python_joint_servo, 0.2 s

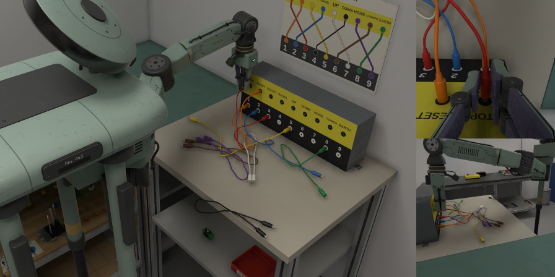R joints -45 104 83 54 -97 -98 -11, 870 189 149, 10 0 -100, 0 100 0, 11. Torso joints 619. Base. Camera -312 -833 997, 57 58 -58, 73 -68 3
arm.servo_j([-0.787, 1.811, 1.456, 0.949, -1.688, -1.708, -0.187])
arm.gripper.move(0.011)
torso.move(0.619)
base.move(0.000, 0.000, 0.000)

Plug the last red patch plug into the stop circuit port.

arm.servo_j([-0.778, 1.810, 1.458, 0.936, -1.682, -1.702, -0.183])
arm.gripper.move(0.000)
